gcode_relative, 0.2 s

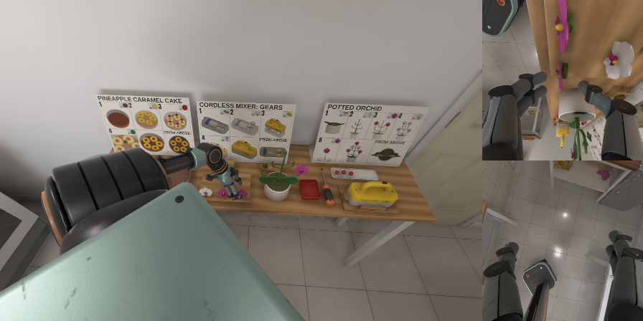R 380 -495 640, 35 -30 -89, -45 -89 12, 126, tips 0 -75 146, 12 74 147, -12 74 147. L 404 437 74, 32 -29 -90, 69 73 1, 45, tips 0 32 145, 12 -30 147, -12 -31 147. Base. Head 50 50. Camera 101 59 833, 41 49 -77, 77 -64 0

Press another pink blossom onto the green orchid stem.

T1 G91 G1 X0.4 Y-0.2 Z-0.4
T2 G91 G1 X2.6 Y-2.4 Z-14.4 A0.0 B0.0 C0.0 S36.3
T2 M100 (thumb) 0.0 -1.1 0.0
T2 M100 (index) 0.0 2.4 0.0
T2 M100 (middle) 0.0 2.3 0.0
